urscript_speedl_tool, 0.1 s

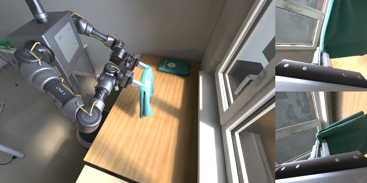R 3 550 533, 89 42 -19, -41 91 9, 8. L 42 551 712, 89 42 -20, -41 91 9, 7. Base. Camera 963, -3 75 66, 100 3 0

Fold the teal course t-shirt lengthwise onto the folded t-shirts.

speedl(in_tool([-0.005, 0.006, -0.001, 0.00, 0.00, 0.00]), a=5) # right
rq_move(236) # right
speedl(in_tool([0.002, -0.006, -0.005, 0.00, -0.05, -0.04]), a=5) # left
rq_move(243) # left
set_base([0.000, 0.000, 0.00])
